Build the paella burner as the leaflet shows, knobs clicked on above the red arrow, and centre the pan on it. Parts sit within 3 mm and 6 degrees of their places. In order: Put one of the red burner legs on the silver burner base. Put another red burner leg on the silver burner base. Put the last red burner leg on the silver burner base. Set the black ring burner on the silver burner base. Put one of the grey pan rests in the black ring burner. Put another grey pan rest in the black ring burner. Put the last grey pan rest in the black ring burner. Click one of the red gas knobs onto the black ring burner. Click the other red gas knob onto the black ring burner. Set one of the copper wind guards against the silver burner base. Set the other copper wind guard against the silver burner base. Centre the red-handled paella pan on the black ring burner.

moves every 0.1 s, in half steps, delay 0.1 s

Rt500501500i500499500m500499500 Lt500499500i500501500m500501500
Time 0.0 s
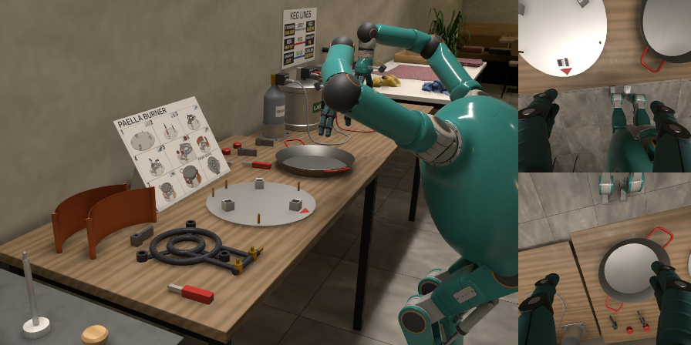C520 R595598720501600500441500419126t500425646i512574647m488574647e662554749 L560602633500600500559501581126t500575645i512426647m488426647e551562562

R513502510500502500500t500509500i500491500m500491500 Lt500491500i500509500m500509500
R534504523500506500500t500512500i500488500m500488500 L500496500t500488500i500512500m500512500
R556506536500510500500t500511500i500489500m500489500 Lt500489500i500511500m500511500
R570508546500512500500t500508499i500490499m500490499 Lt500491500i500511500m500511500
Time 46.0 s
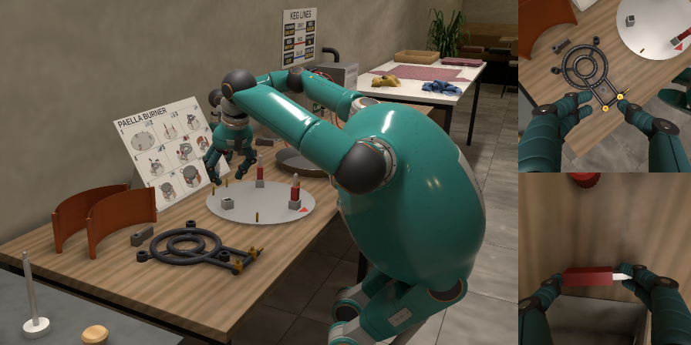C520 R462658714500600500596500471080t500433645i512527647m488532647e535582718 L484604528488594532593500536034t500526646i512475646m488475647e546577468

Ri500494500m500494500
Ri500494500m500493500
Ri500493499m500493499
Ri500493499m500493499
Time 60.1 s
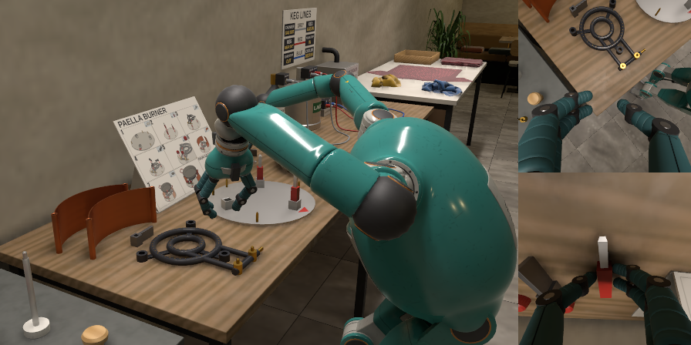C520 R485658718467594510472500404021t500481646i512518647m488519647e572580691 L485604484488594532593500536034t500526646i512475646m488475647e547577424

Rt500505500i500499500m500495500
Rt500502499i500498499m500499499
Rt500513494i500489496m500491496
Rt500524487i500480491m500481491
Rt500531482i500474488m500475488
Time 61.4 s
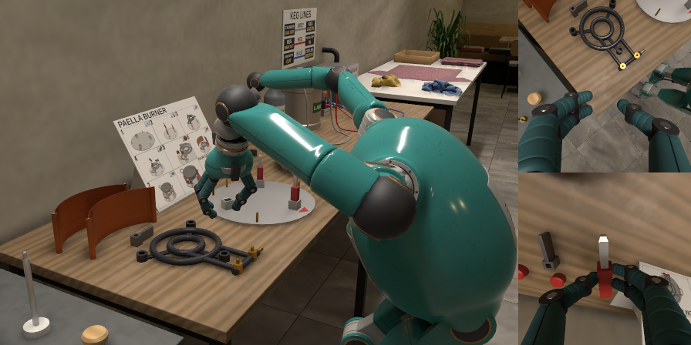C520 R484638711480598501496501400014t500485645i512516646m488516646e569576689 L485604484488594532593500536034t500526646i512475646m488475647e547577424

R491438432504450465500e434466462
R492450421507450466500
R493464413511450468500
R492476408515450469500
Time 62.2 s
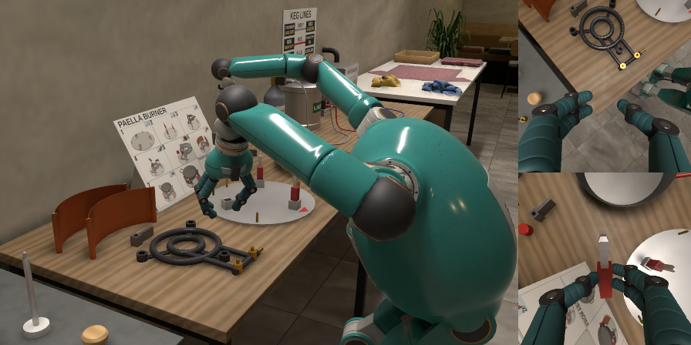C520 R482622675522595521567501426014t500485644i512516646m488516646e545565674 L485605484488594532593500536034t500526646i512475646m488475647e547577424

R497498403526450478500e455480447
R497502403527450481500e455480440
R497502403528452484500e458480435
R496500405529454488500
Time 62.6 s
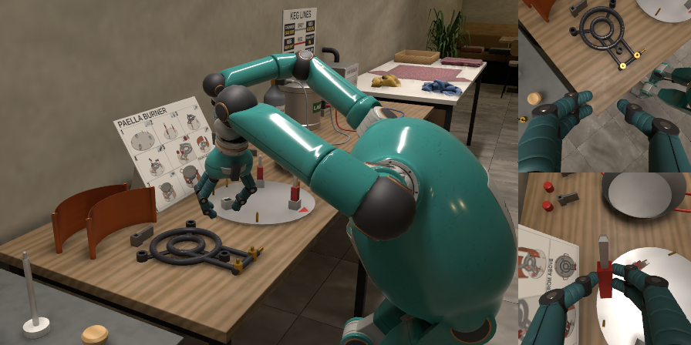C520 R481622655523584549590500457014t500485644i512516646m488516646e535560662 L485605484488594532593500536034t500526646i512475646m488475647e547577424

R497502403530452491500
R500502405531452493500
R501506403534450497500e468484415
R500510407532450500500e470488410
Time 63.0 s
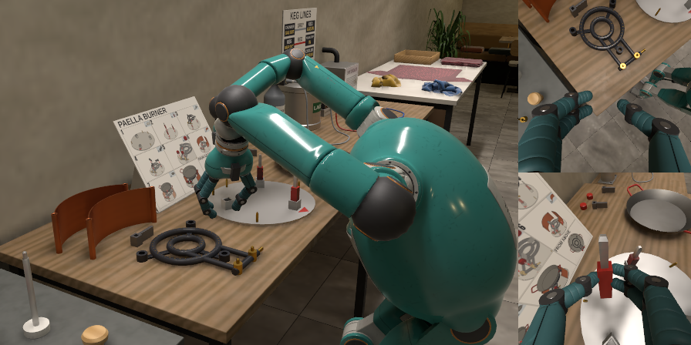C520 R480622634505568573600500493014t500485644i512516646m488516646e526557646 L485604484488594532593500536034t500526646i512475646m488475647e547577424

R499516409532452502500e472496411
R500524411533452505500e474506407
R502534421531452509500
R503546436526456511500
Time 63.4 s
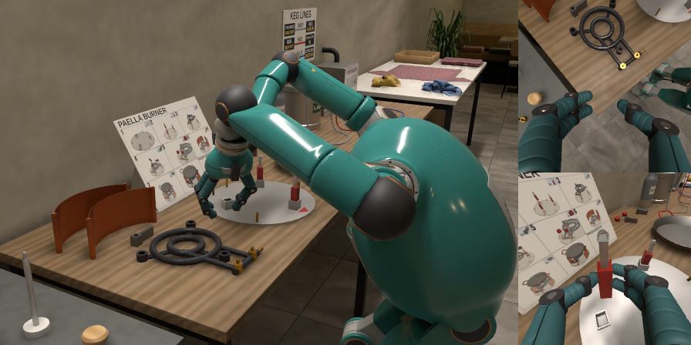C520 R480627614473548583595500531014t500485644i512516646m488516646e520556626 L485605484488594532593500536034t500526646i512475646m488475647e547577424

R502550460520466508500
R501550483513478505500
R500536496505490504500
R500518500
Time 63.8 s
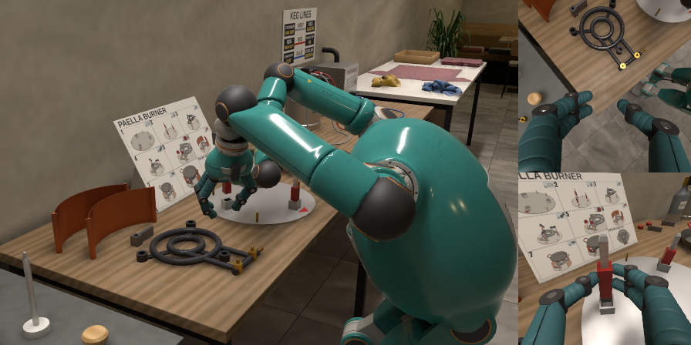C520 R480637606452535580586500552014t500485644i512516646m488516646e515562613 L485604484488594532593500536034t500526646i512475646m488475647e547577424

R500502500500500500500
hold
hold
R500500500
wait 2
R501502498e501496492
R501504498501500498500e503492486
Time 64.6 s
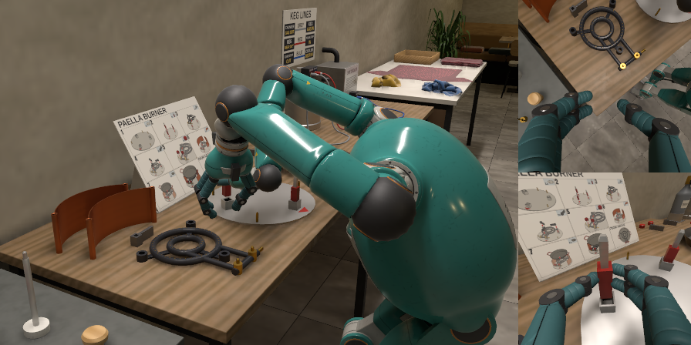C520 R479638606451535580585500552014t500485644i512516646m488516646e514564612 L485604484488594532593500536034t500526646i512475646m488475647e547577424

R503506499499500497500e505490487
R503508499499502497500e503496486
R503508499e503496488
R501508498498500499500
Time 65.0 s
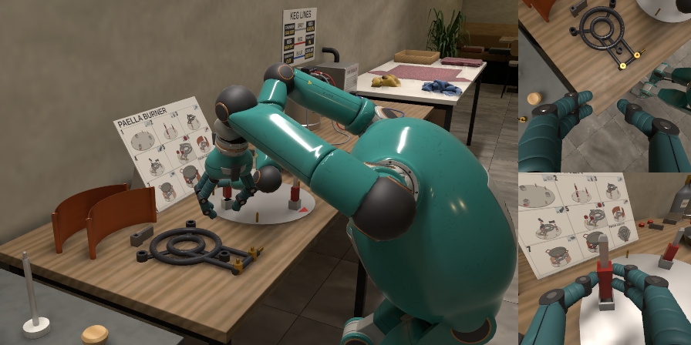C520 R480639606452535580586499551014t500485644i512516646m488516646e515563609 L485605484488594532593500536034t500526646i512475646m488475647e547577424

R500508500
R500510500
R500512500
R500510500
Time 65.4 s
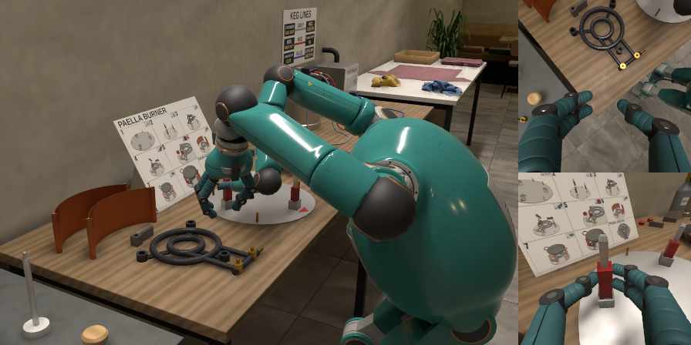C520 R480641606452536580586499551014t500485644i512516646m488516646e515563608 L485604484488594532593500536034t500526646i512475646m488475647e547577424

R500510500
R500510500
R500510500
R500508500
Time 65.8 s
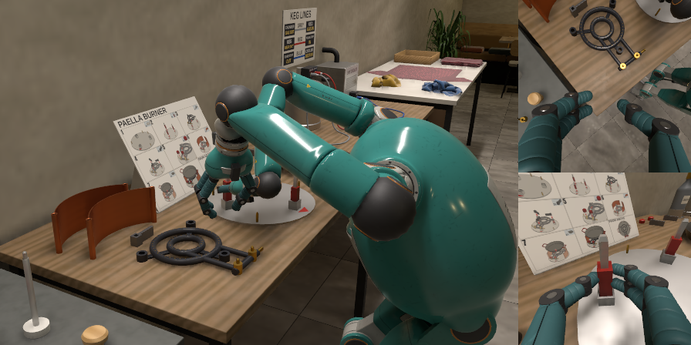C520 R480644606452536580586499551014t500485644i512516646m488516646e514565608 L485604484488594532593500536034t500526646i512475646m488475647e547577424

R500510500
R501510498
R501510498
R500510500
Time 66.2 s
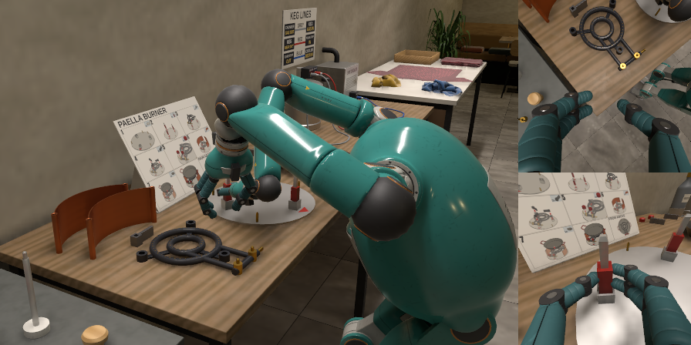C520 R480646606452536580586499551014t500485644i512516646m488516646e513567607 L485604484488594532593500536034t500526646i512475646m488475647e547577424

R500510500
R500508500
R500506500t500528485m500475488
hold
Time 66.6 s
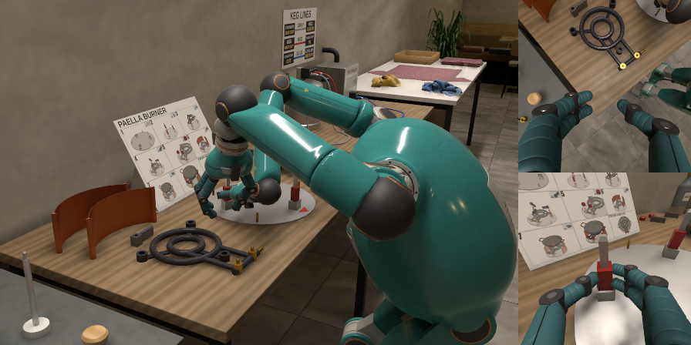C520 R480648606452536580586499551014t500485644i512516646m488516646e513569607 L485604484488594532593500536034t500526646i512475646m488475647e547577424

hold
Rt500515494i500487495m500487495 L486512523496484498500t500497499i500501499m500502499
Rt500501500i500499500m500499500 L473524545493468495500t500489497i500508498m500508498
Rt500499500i500501500m500501500 L461532564490456492500t500497499i500502500m500502499
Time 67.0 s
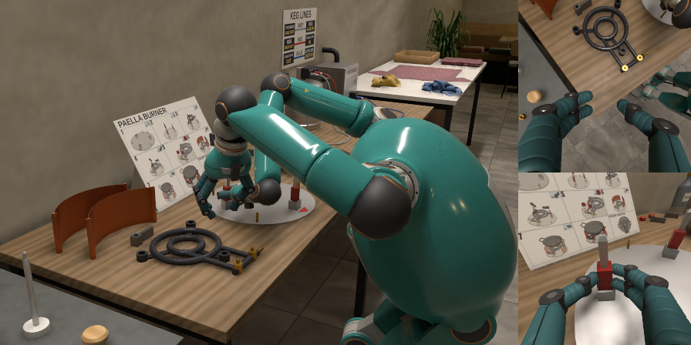C520 R480648606452536580586499551014t500485645i512516646m488516646e513569607 L483606487486595529590500543032t500525645i512476646m488476646e545577424

Rt500498500i500503500m500503500 L452538575489448491500t500489497i500508498m500508498
Rt500497500i500504500m500504500 L449544583488444488500t500503501i500499501m500499501
R501498498t500493500i500507500m500507500 L448548584488440488500t500496500i500503500m500503500
R509484484t500492500 L449554583490438487500t500505502i500497502m500497502e389512575
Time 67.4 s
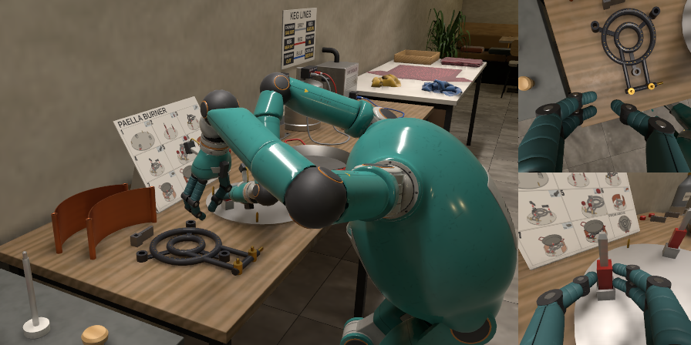C520 R480649606452536580586499551021t500481645i512519647m488519646e513569607 L472615504485598514566500575020t500518644i512481645m488481645e523577433

R517470468 L451560577493438486500i500498501m500498501e404512580
R516456461492500494500 L455570568493438486500t500504501e421516576
R510446459479502487500 L460578559495438485500
R501440451466502482500 L468580545499444487500
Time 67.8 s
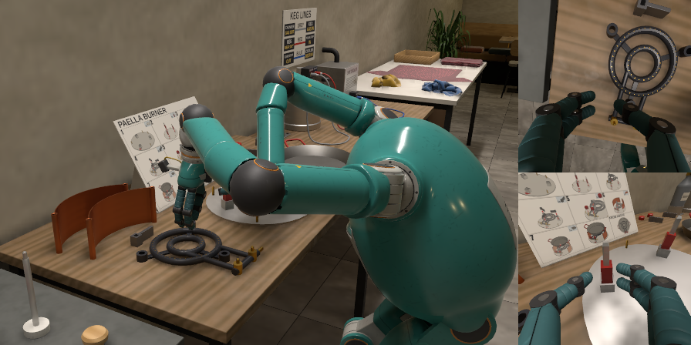C520 R483641599454542578586499552033t500474645i512524647m488525646e515565605 L462630520492600502525500597026t500522645i512479647m488479647e501580451

R490440440458502476500 L480578528498452488500
R485452422453502472500 L490568513499466491500
R479468409449502470500e502496520 L496554505502480496500
R476486406449502472500e492514508 L500530500
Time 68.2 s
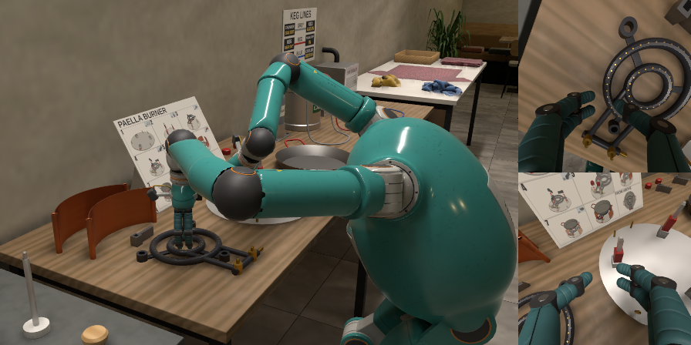C520 R481630584466572560587499550034t500474645i512525647m488525647e518556614 L458646525500600499493501600026t500522645i512479647m488479647e493587460

R476500406447502472500e483530504
R478522413447502472500e476546505 L500500500500500500500
R478542422448502474500e471560507
R483560447453502476500e473564523
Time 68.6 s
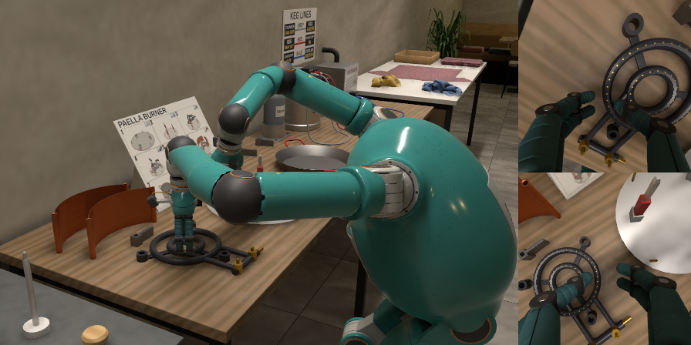C520 R476632563486595527588500548034t500474645i512525647m488525646e515562615 L458648525500600500491500600026t500522645i512479647m488479647e493588460

R490568472461502480500e478562537
R496566490473502487500e484552533
R499552497485500494500
R500530500493500497500
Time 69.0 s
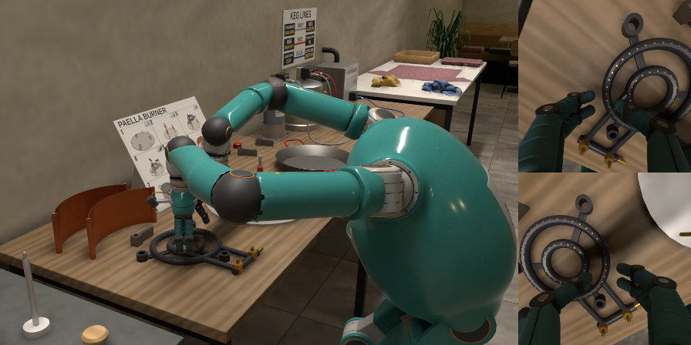C520 R475646556499600502588500547034t500474645i512525647m488525646e510575620 L458648525500600500491500600026t500522645i512479647m488479647e493588460

hold
hold
hold
hold
R500518504500498500500t500502500i500498500m500498500 L495516502
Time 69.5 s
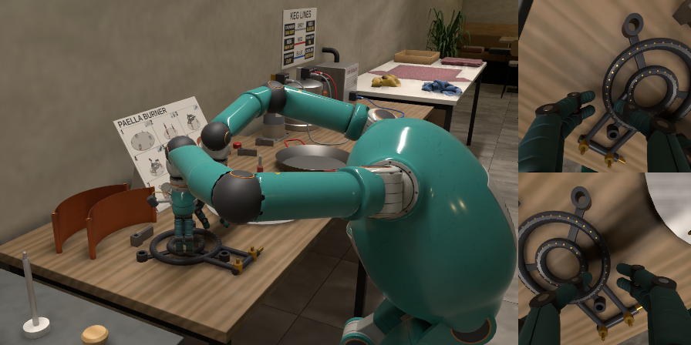C520 R475648556500600500589500547034t500474645i512525647m488525646e510578622 L458648525500600500491500600026t500522645i512479647m488479647e493588460

R501534509t500511497i500491498m500492498 L492532503
R501538509501498498500t500503499i500497499m500498499 L492538503500502500500
R500532504t500512496i500490497m500491497 L495532502
R499528502t500497502i500502501m500501501 L499526502
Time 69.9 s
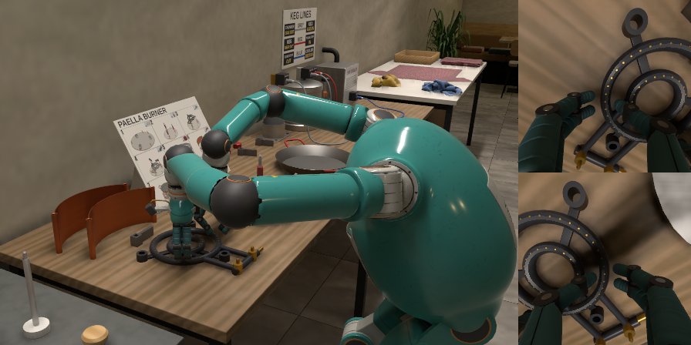C520 R475654558501600500588500548023t500480644i512520646m488520645e509581623 L457654526500600500492500600026t500522645i512479647m488479647e492591461

R499522502 L499520502
R502518501 L500518500
R500514500m500502501 L500514500
L500508500
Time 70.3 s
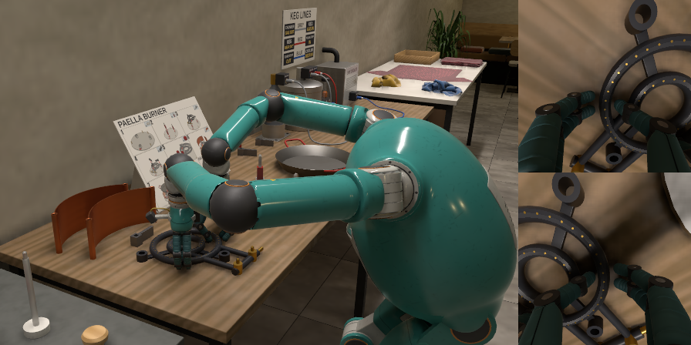C520 R475659558501600500588500548026t500478645i512521647m488521646e508584623 L456659526500600500492500600026t500522645i512479646m488479647e491593461

R500504500
Lm500499500
Rt500499500 L500504500
Rt500504500i500496500m500497500 Lt500496500i500504500m500503500
Rt500505500i500495500m500496500 Lm500504500
Lt500496500
Rt500505500i500495500m500496500 Lt500496500i500504500m500504500
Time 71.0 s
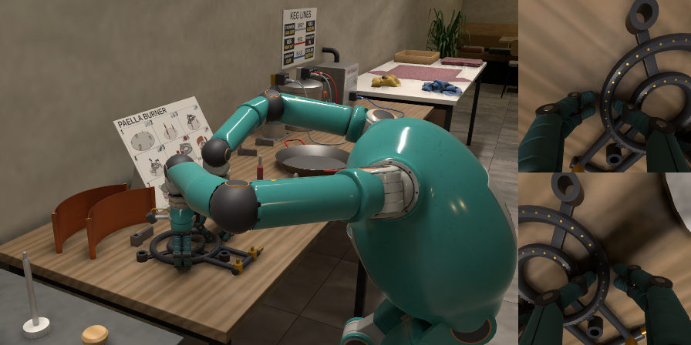C520 R475659558501600500588500548022t500480646i512519647m488519646e508585623 L457659526500600500492500600022t500520645i512480646m488480646e491594461

Rt500505500i500495500m500496500 Lt500496500i500504500m500504500
R499504502502500501500t500505500i500495500m500496500 Lt500495500i500504500m500504500
Rt500501500i500495500m500496500 Lt500501500i500504500m500504500
Ri500500499m500496501 Li500504500m500504500
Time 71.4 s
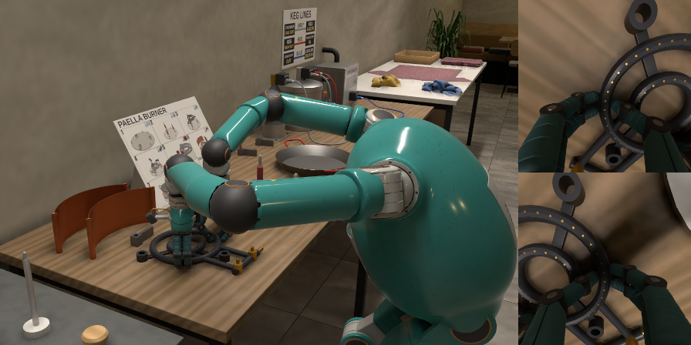C520 R475659558500600500588500548014t500484646i512515647m488515646e508584623 L457659526500600500492500600015t500517646i512484646m488485646e491594461

Rt500508497i500495498m500496499 Li500504500m500499500
Rt500520491i500486494m500488495 Li500504500
R499506502t500531483i500478490m500480490 Lt500499500i500499500m500500501
Rt500532481i500476488m500478488 Lt500487495i500508497m500510497
Rm500478489 Lt500476488i500517492m500519492
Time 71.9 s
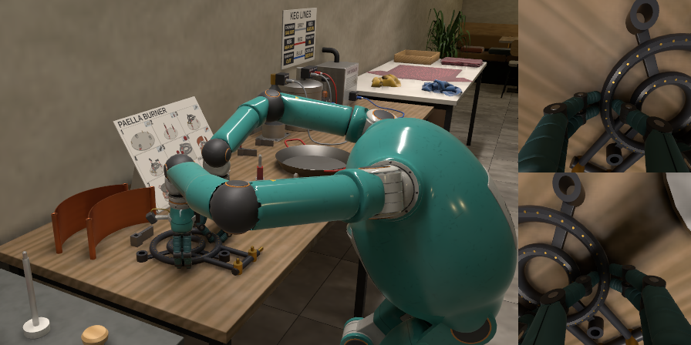C520 R475659558500600500588500548010t500485645i512513646m488513646e508584623 L457659526500600500492500600015t500518645i512487646m488485646e491594461

Lt500469482i500524488m500524488
R501500503 L500500500t500471484
R501482503 L500482500
R503460503e507470503 L501458503
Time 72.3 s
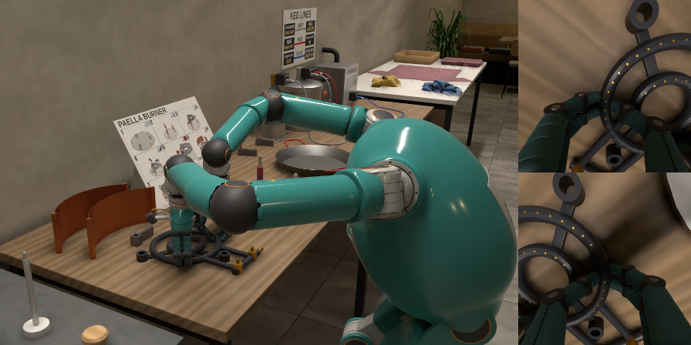C520 R475659558500600500588500548010t500486645i512513646m488512646e508584623 L457659526500600500492500600010t500515644i512488645m488488645e491594461

R505434509e512454512 L503432508
R513420516 L509418515
R517412522 L515412521e499458517
R520408530 L520406530
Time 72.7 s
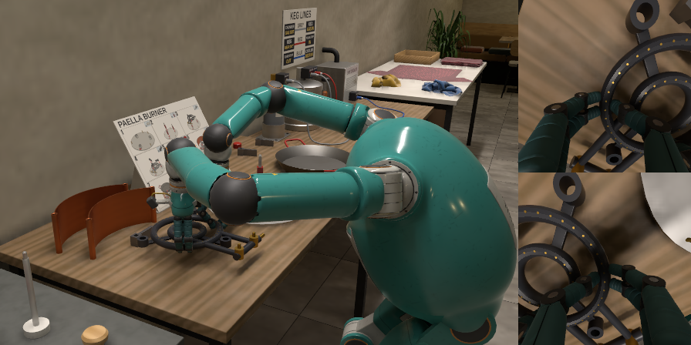C520 R476647560500600500588500548010t500486645i512513646m488512646e510577625 L458647528500600500492500600010t500515644i512488645m488489645e492589462

R529412545498500499500 L527412544
R537426556e532456559 L535424556
R543444568e538464570 L543442570
R550458577501500498500e541476578 L549456576
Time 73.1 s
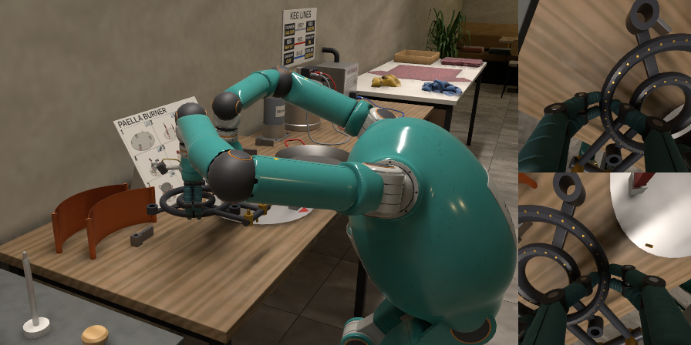C520 R482629569500600500588500548010t500486645i512513646m488512646e516567636 L463630537500600500492500600009t500515644i512489645m488489645e490581469

R553472582e544486581 L553470582
R553480582e550492583 L554478583498500499500
R554488583e555498581 L554488585
R554492585499500497500e560502579 L554492585
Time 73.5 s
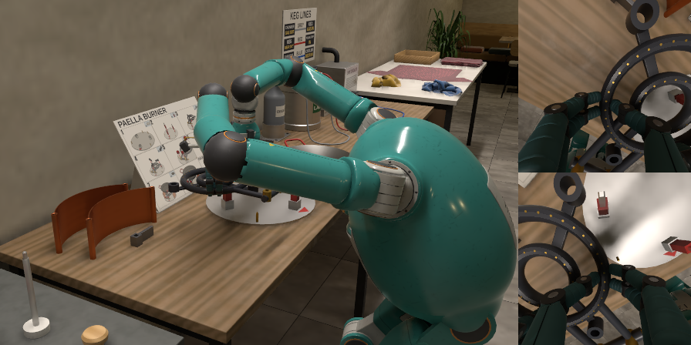C520 R493623587499600500588500548010t500486645i512513646m488512646e527563654 L474623555500600500492500600009t500515644i512489645m488489645e487576483

R554494585e567504578 L554494585
R554496583e572508573 L554496585
R554498583e578510569 L554498585
R554498585e584514565 L554498585
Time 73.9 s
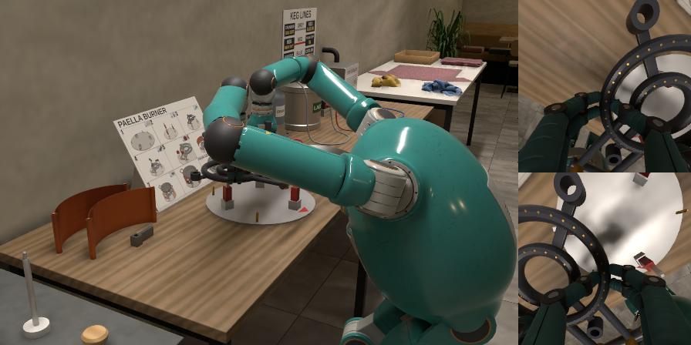C520 R505622606500600500588500548010t500486645i512513646m488512646e541565671 L486622574500600499492501600009t500515644i512489645m488489645e485574501

R552498584e588518560 L552500584
R550500579e587520551 L550502579
R543502568e579518539 L543502568
R536504554e568516530 L535504556
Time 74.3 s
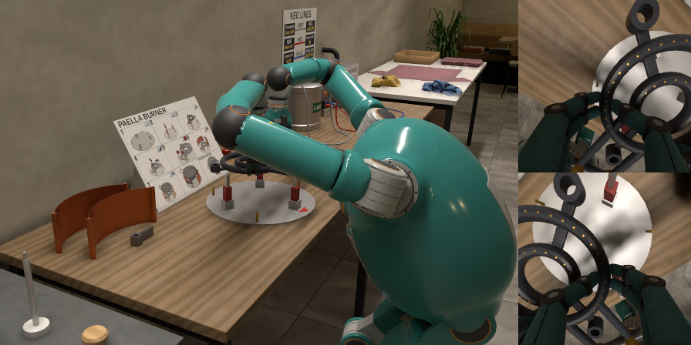C520 R516623624500600500588500548010t500486645i512513646m488512646e561569684 L498623592500600499492501600009t500515644i512489645m488489645e488572519

R527506539 L524508540
R518508529t500530483m500477489 L518510529
R509506515 L509506515
L502500505
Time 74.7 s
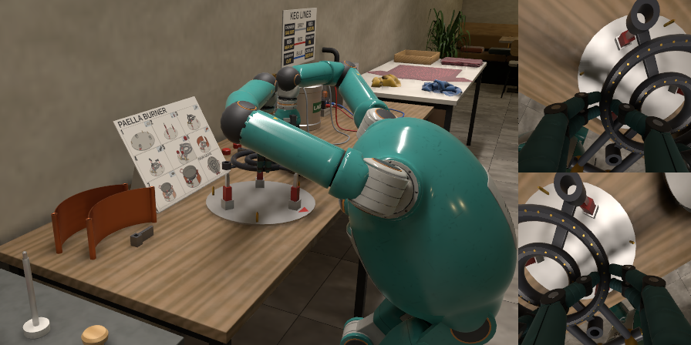C520 R522625634500600501588499548010t500486645i512513646m488512646e573572689 L504625602500600499492501600009t500515644i512489645m488489645e491573529

hold
hold
hold
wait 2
R500498500 L500498500
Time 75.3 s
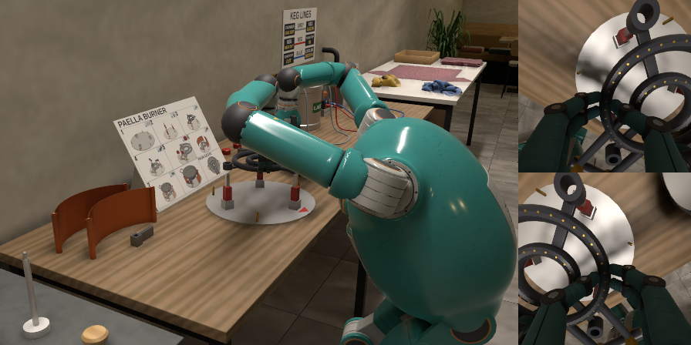C520 R523625634500600501588499547010t500486645i512513646m488512646e573572689 L504625603500600500492500600009t500515644i512488645m488488645e492573530

R499500502500498500500 L500502500
R497504503 L500506500503498499500
R497504503502498501500 L499506502
R499504502 L499506502502498501500
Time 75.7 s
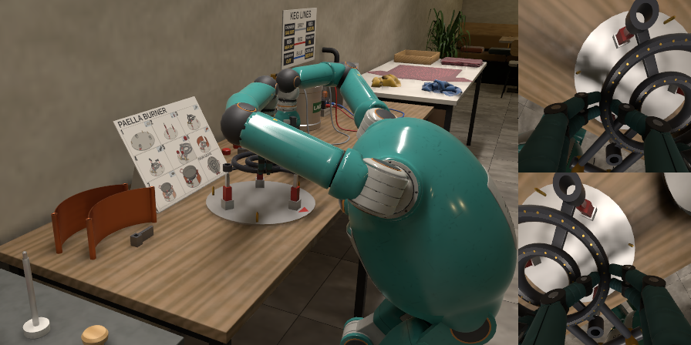C520 R522627635500600501588499548010t500486645i512513646m488512646e573572689 L504627603501600501491499600009t500515644i512488645m488489645e491574530

R500506500 L500506500
R500508500 L501506498
R500508500m500477488 L501506498
R503508499 L500508500
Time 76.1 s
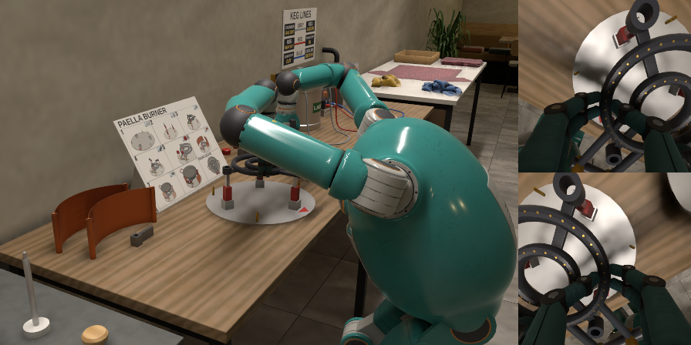C520 R522629635500600502587499549010t500486645i512513646m488512646e573573689 L504629603500600501491499600009t500515644i512488645m488489645e491575529

R503506499 L502508501
R502506501 L503506499
R500506500 L501506498
R500506500 L500508500
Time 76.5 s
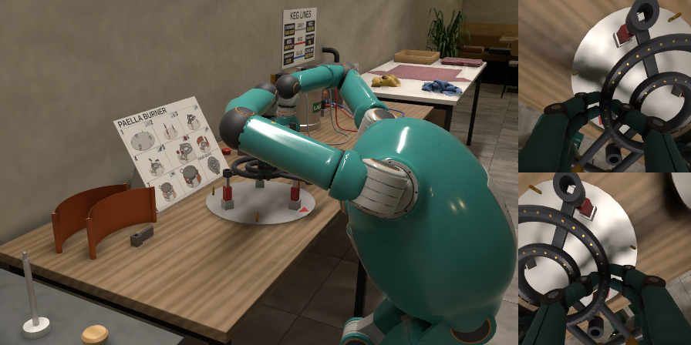C520 R522631635500600502587499549010t500486645i512513646m488512646e573574689 L504631603500600501491499600009t500515644i512488645m488489645e490576530

R500508500 L500508500
R501508498 L500506500
R501506498 L501506498
R500506500 L501508498
